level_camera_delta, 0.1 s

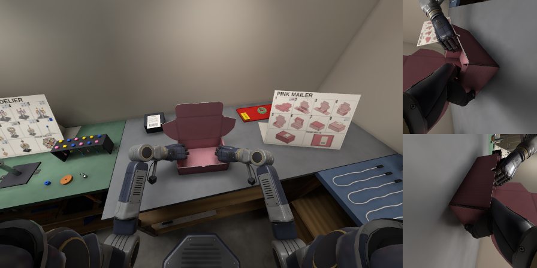R 118 601 409, 0 73 68, -100 2 -2, 4, tips 13 37 123, 20 55 125, 4 57 124, -12 58 121, -27 57 109. L -114 588 389, -5 85 53, -100 0 -9, 14, tips 15 -35 122, 21 -65 125, 4 -64 124, -13 -62 122, -28 -64 109. Base. Head 0 47. Camera 1424, 0 73 68, 100 0 0

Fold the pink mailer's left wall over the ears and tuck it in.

R501506501502498502496t506532484i500484493m500495498r500498499l500500500 L499508502501499500486t503486495i500514496m500504499r501502500 B500500500 E500500
